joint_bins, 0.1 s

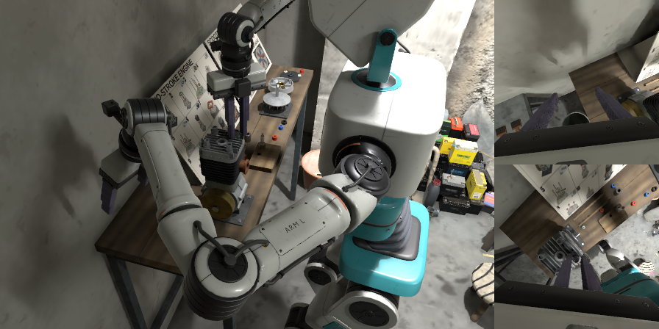R joints 140 0 -116 91 -37 73 112, 366 44 252, 0 0 -100, -67 -74 0, 21. L joints 107 68 -88 110 -92 83 32, 508 318 230, 42 -7 -91, -18 -98 0, 93. Torso joints 346. Base. Camera 34 773 824, 29 -70 -65, -92 -39 0

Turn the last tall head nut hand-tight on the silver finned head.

129 128 128 128 128 128 129 0 128 128 128 128 128 128 128 185 128 128 128 128
